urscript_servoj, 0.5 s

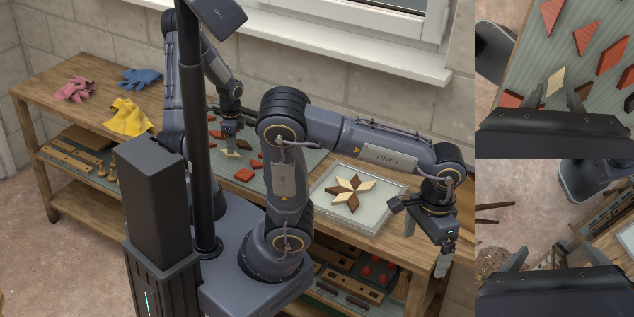R joints 47 -18 -5 108 -14 74 -24, 180 -472 301, -1 0 -100, 44 90 0, 110. L joints 20 29 -6 114 -29 32 -53, 380 353 54, 0 0 -100, 79 61 0, 46. Torso joints 491. Base. Camera -657 -836 1174, 53 60 -60, 73 -68 -3
servoj([0.8281, -0.3120, -0.0916, 1.8842, -0.2505, 1.2977, -0.4266]) # right
rq_move(0) # right
servoj([0.3405, 0.5031, -0.1034, 1.9898, -0.5118, 0.5656, -0.9208]) # left
rq_move(148) # left
set_torso([0.491])
set_base([0.000, 0.000, 0.0000])

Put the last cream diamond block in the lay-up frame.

servoj([0.3413, 0.5609, -0.1193, 1.9882, -0.5343, 0.5094, -0.9049]) # left
set_base([0.000, 0.000, -0.0004])
